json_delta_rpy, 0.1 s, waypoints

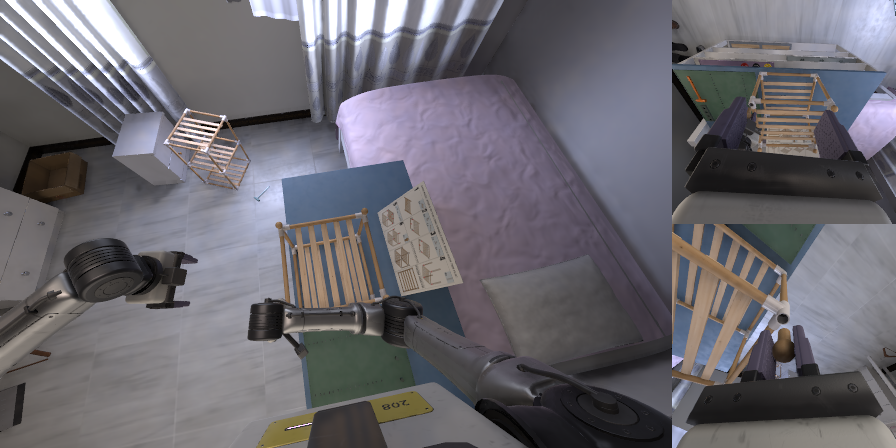R 222 145 351, 0 0 -100, -72 70 0, 24. L 337 322 544, 1 -5 -100, 99 -14 1, 84. Base. Camera 215 -10 1064, 36 -6 -93, -17 -98 0

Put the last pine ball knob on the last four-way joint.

{"right": {"position": {"x": 1.3, "y": -2.9, "z": -9.9}, "rotation": {"roll": 5.5, "pitch": 5.9, "yaw": 0.3}, "grip": 0.00}, "left": {"position": {"x": -0.3, "y": 0.2, "z": -0.6}, "rotation": {"roll": 0.5, "pitch": -0.1, "yaw": 0.0}}, "base": {"forward": 0.0, "left": 0.4, "turn_left": 0.0}}
